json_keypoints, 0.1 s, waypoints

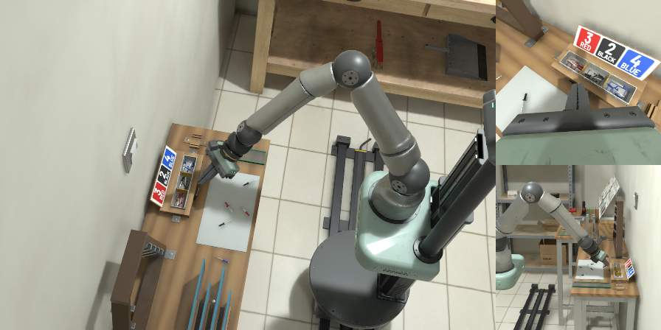R 638 57 62, 54 42 -73, 62 -78 0, 1. Camera 445 941 1659, 4 -52 -86, -98 -17 6
{"arm": {"points": [573.9, 6.4, 149.4, 631.7, 65.6, 61.9, 644.9, 49.2, 62.0]}}

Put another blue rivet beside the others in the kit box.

{"arm": {"points": [618.3, -38.8, 148.7, 654.5, 36.4, 61.9, 671.6, 25.6, 62.0]}}
